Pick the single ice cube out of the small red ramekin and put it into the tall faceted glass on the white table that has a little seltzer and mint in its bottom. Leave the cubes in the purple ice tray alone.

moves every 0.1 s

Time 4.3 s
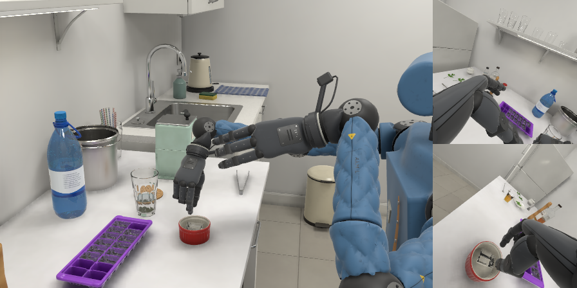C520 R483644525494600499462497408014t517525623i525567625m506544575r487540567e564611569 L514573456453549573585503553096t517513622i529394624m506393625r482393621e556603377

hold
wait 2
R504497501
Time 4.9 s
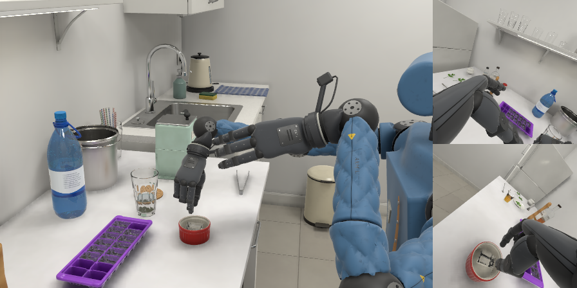C520 R484643525494600499462497408014t517525623i525567625m506544575r487540567e565611570 L514573456453549573585503553096t517513622i529394624m506393625r482393621e556603377

hold
R503506501
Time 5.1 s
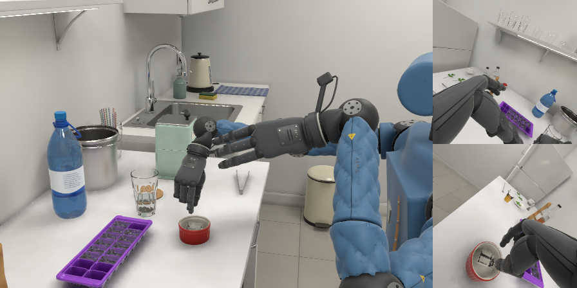C520 R484643525494600499462497408014t517525623i525567625m506544575r487540567e565611570 L514573456453549573585503553096t517513622i529394624m506393625r482393621e556603377

R504513500
R505517500500500499500
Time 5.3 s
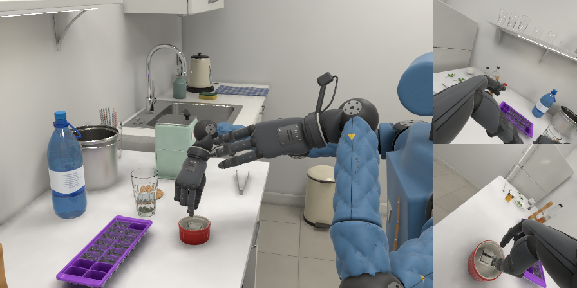C520 R484646525494600499462497408014t517525623i525567625m506544575r487540567e565613570 L514573456453549573585503553096t517513622i529394624m506393625r482393621e556603377

R505518500e501508501
R504517500e501507501
